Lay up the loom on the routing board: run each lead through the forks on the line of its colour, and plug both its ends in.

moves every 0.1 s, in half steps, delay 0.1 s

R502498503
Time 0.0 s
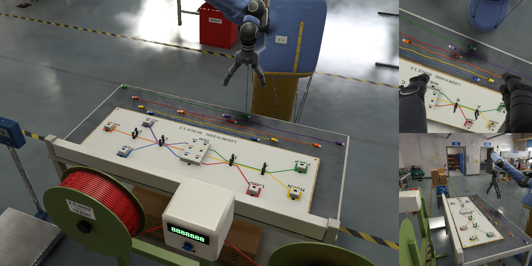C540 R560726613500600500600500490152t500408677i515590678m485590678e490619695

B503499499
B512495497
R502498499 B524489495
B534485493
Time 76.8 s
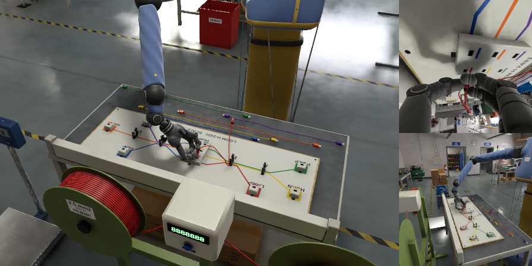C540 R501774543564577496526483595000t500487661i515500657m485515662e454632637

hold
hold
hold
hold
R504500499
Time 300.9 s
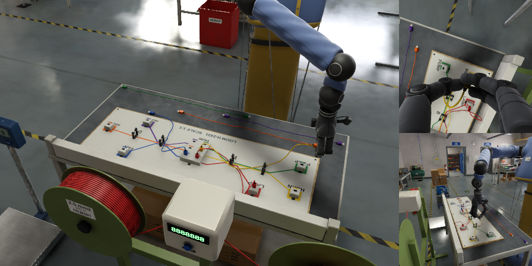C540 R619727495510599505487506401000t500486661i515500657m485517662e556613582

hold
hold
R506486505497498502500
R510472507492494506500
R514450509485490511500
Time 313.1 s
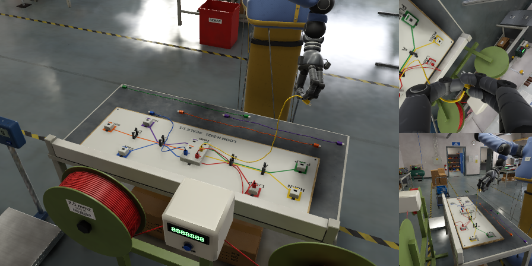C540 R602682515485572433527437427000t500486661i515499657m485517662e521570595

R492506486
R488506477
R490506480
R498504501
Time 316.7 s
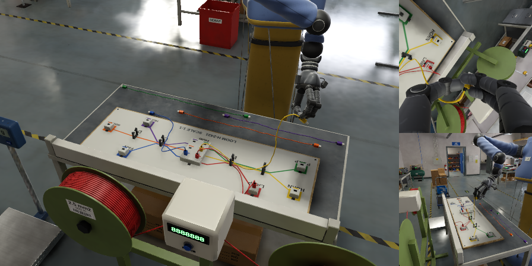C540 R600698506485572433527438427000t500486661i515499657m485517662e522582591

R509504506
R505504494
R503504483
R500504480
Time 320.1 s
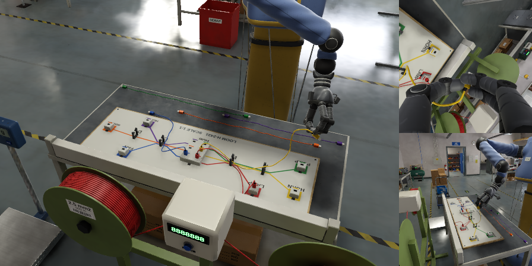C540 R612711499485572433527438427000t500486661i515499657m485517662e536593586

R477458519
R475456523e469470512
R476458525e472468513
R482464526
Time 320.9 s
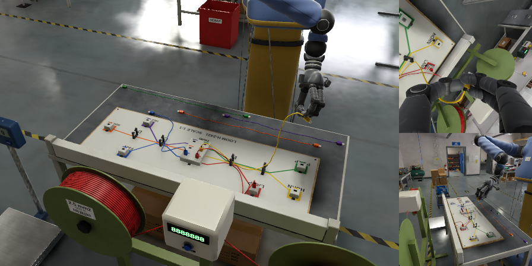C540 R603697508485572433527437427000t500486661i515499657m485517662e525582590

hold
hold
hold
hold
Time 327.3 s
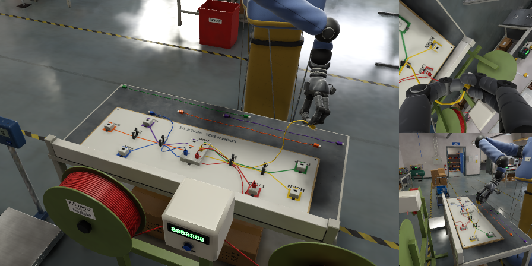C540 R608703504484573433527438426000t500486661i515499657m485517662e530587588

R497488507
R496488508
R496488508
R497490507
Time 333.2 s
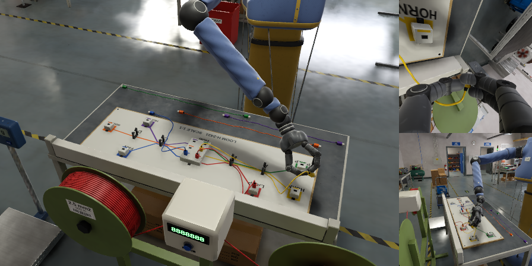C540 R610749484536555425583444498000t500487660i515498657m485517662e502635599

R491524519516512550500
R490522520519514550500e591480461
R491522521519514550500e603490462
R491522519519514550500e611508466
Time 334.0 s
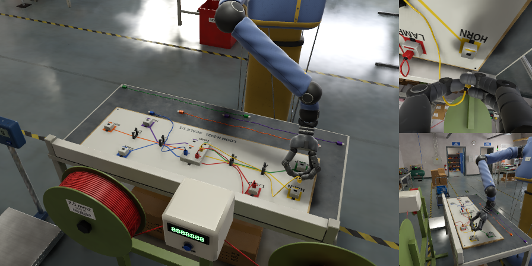C540 R604763491481577439597508479000t500487660i515499657m485517662e536632586

R499524506504504509500
R501518504
R502512503t500513492i500497498m500481489
Rt500509495i500499500m500484492
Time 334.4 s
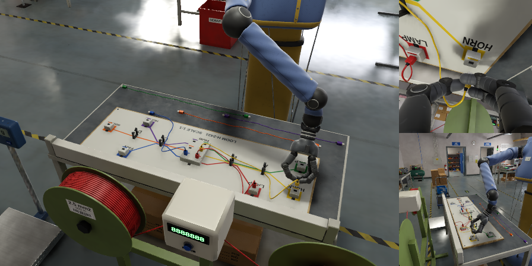C540 R603768492475577441596513477000t500487660i515499657m485516662e544638586

Rt500508495i500501500m500485492
hold
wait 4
R501496502
hold
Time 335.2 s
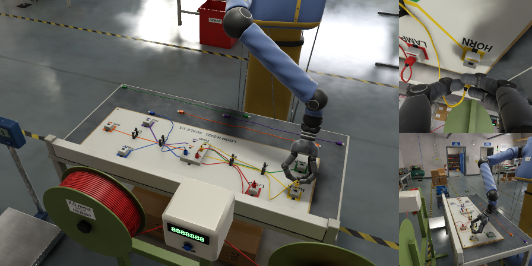C540 R603768492475577441596514477000t500487661i515500657m485516662e544638586

hold
R501498502
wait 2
R502500503
R501506504498502497500
R502516506495504494500
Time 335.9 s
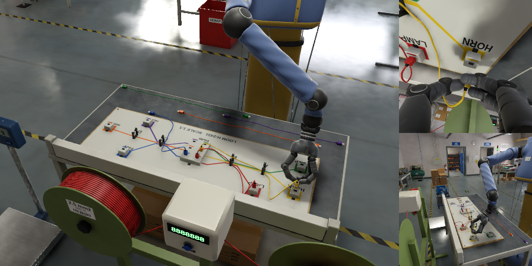C540 R603769492475577441596514477000t500487661i515500657m485516662e544639586

R501520509494504492500e494520505
R503518508497504492500e500514503
R504512505498502494500
R505506504
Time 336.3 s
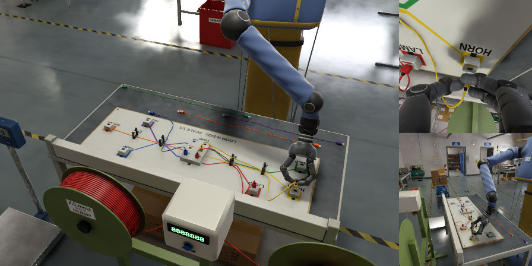C540 R603773493477576439596508473000t500487661i515500657m485516662e542641587

hold
hold
hold
hold
R500498503499500498500
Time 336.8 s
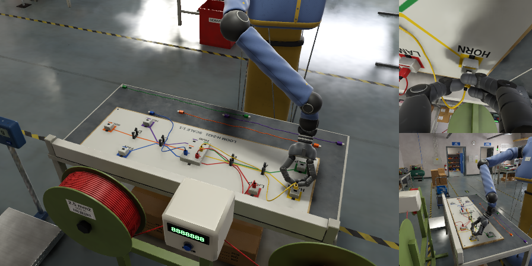C540 R603774493478576439596506473000t500487661i515500657m485516662e542642587

R495498504496502495500
R491498504496502491500
R491498501
R496500501t500510494i500498499m500484490
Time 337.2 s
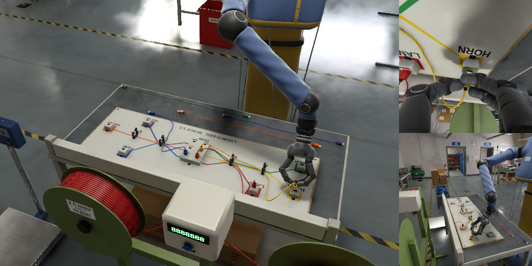C540 R602774493480576438596502472000t500487661i515500657m485516662e538642588

R501502502t500509495i500499500m500485491
R502502503
R504500502
R501502502
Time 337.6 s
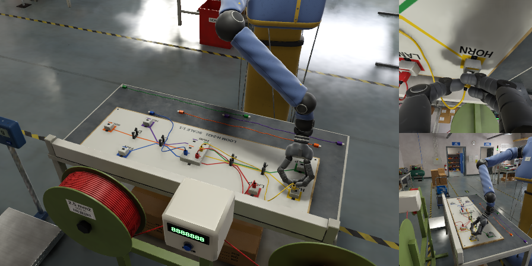C540 R601775493481576438596501472000t500486661i515499657m485516662e537642588

R501496502
hold
hold
hold
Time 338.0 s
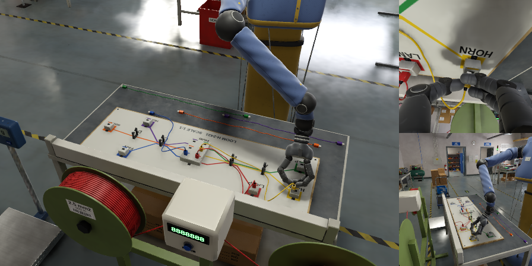C540 R601775493481576438596501473000t500486661i515499657m485516662e537642588

hold
hold
R508496501
R513498498502500499500
R512500499
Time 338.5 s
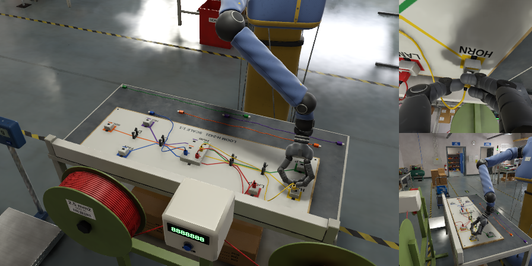C540 R601775493481576438596501473000t500486661i515499657m485516662e537642588

R504500499
R500498500
R496498498
R494498499
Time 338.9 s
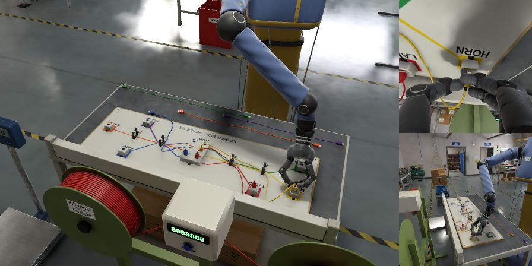C540 R603775492482577438596501473000t500486661i515499657m485516662e538643588

R494498499498502501500
R501500502495504511500
R506500505492506520500t500511494i500498499m500483490
R509500506491498519500t500512492i500497498m500482489
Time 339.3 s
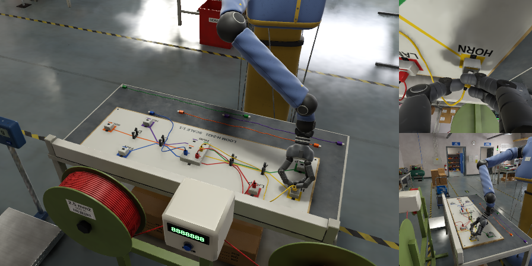C540 R602776492479575438596503471000t500486661i515499657m485516662e540644588

R508500504493490515500t500514491i500496497m500481488
R502500503495486514500t500516490i500495496m500479487
R504502505495488514500t500517489i500494496m500478487
R506502505492502513500t500518488m500478486e537518500
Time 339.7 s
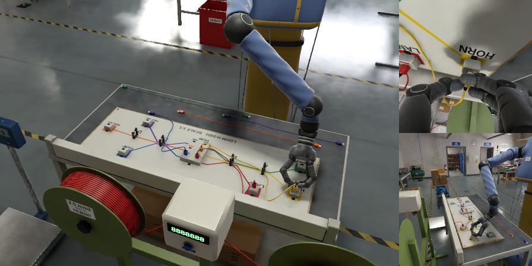C540 R602776492474569432596513476000t500487661i515499657m485517662e545644587

R509502506491512511500e550534504
R509504506493506507500e534524503
R505504506495496504500
R501502504497494502500
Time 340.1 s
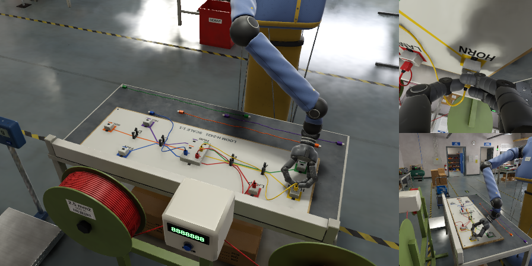C540 R603776493468564430595518473000t500487661i515498657m485517662e552648587

hold
hold
R505500506502502499500
R505500511
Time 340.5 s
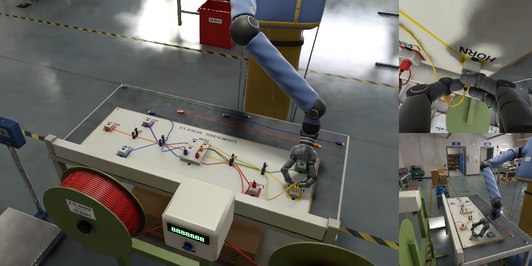C540 R603776493469562428595519475000t500487661i515498657m485517662e551647587

R507500513496500498500
R504500512492496499500
R506502508498502504500
R506502505504510509500
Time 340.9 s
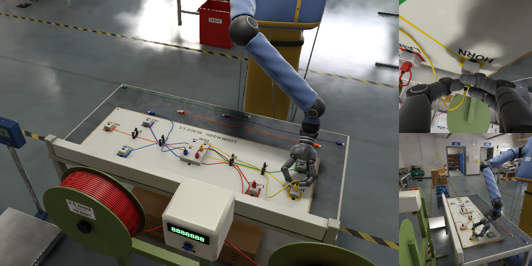C540 R604776494470560426595517475000t500487661i515498657m485517662e550647587

R504502502506506505500
R499500498505498496500
hold
R496500501
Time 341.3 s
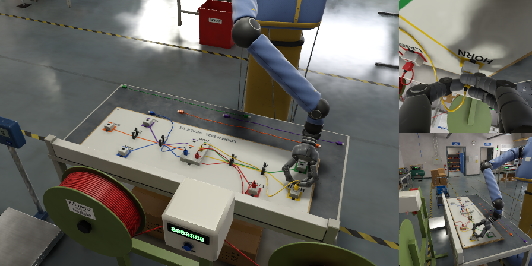C540 R604776494467562429594520473000t500487661i515498657m485517662e552649588

R500500500502500499500
hold
R501500502
hold
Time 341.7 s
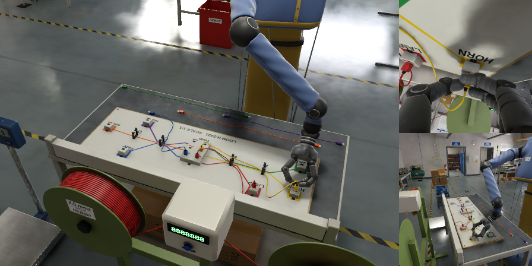C540 R604776494468563429595519474000t500487661i515498657m485517662e551649587

R500500500506500498500
R500498500511500495500
R501496502517500493500
R501498504521500492500
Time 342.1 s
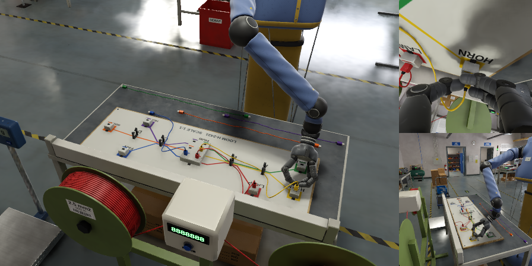C540 R604777494469566431595518474000t500487661i515498657m485517662e550648587

R500498503523500491500t500515490i500495496m500479487e489486498
R501498502525500490500t500514491i500496497m500480488
R500500500523498491500t500515490i500495496m500479487
R500502500517498493500t500517488i500494495m500477486
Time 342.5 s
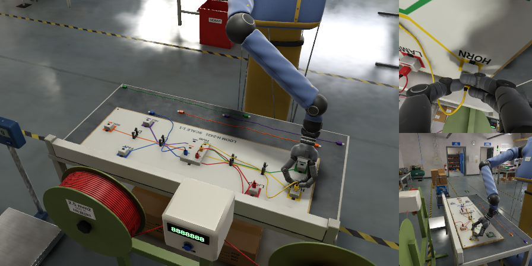C540 R604776494474578443596515477000t500487661i515498657m485517662e547644587

R498506501508500494500
R500510503498506497500t500517489
R500514503498504501500
R500514500506494505500
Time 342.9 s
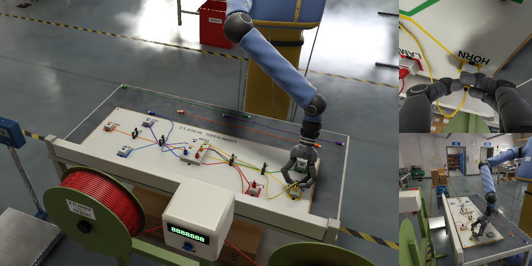C540 R604777494477582448597512477000t500487661i515498657m485517662e545644587

R500516500
R498516501500500500500
R500512503
R500510503500502500500t500519487i500494496m500480491
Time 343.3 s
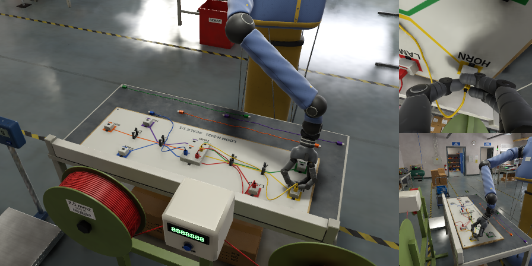C540 R604778494477583449597514479000t500487660i515498657m485517662e546645587

hold
hold
R501502502500500500500
R502496503t500514490i500495497m500484493
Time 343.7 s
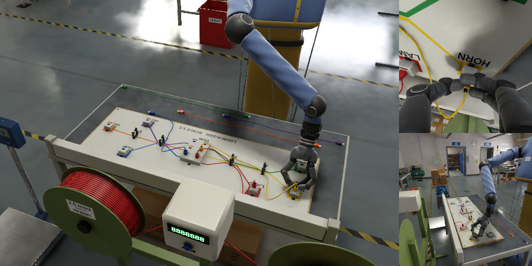C540 R604778494477583449597513478000t500487660i515498657m485517662e546646587

Rt500505497i500498499m500494498
R501496502t500499500i500501500m500501500
Rt500497500i500502500m500502500
Rt500496500i500504500m500504500
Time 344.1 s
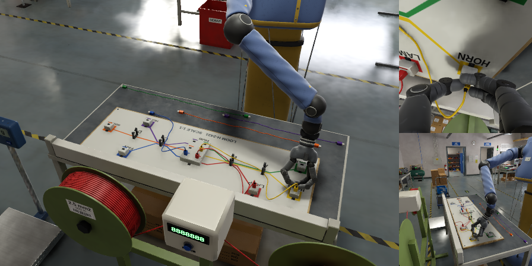C540 R604778494477583449597513479000t500487661i515499657m485517662e545645587

Rt500495500i500505500m500505500
Rt500492499i500519502m500510499
Rt500494498i500518502m500506498
Ri500515502m500501498
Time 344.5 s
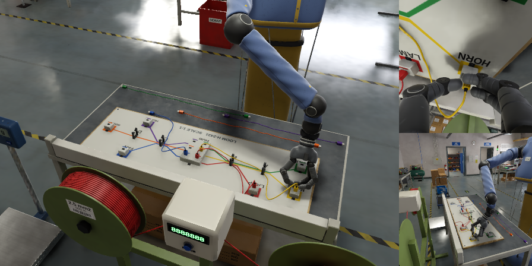C540 R604778494477583449597513478010t500481661i515505657m485522662e546645587

Ri500508502m500496499
hold
Rm500497500
hold
